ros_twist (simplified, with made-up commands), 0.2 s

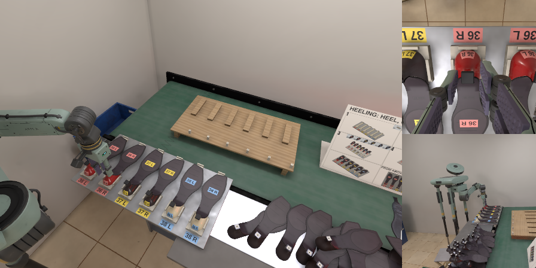R 478 117 114, 0 0 -100, -30 95 0, 29. Base. Camera 365 -450 783, 54 47 -70, 68 -73 3

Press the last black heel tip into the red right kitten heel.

twist: {linear: {x: 0.000, y: 0.000, z: 0.059}, angular: {x: 0.00, y: 0.00, z: 0.00}}
gripper: {position: 0.069}
cmd_vel: {linear: {x: 0.000, y: 0.000}, angular: {z: 0.00}}
